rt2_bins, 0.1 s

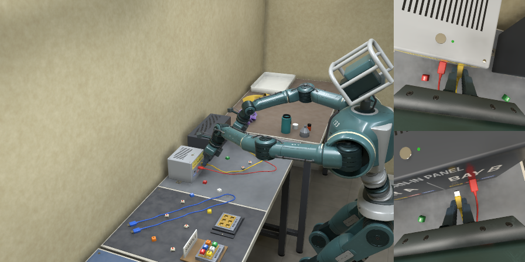R 677 -235 56, 42 0 -91, 1 -100 1, 13. L 701 63 58, 42 1 -91, 2 -100 0, 13. Base. Camera -47 1646 1066, 40 -81 -43, -90 -43 -3

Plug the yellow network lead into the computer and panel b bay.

0 130 128 128 128 128 128 255 128 128 128 128 128 128 255 128 128 128
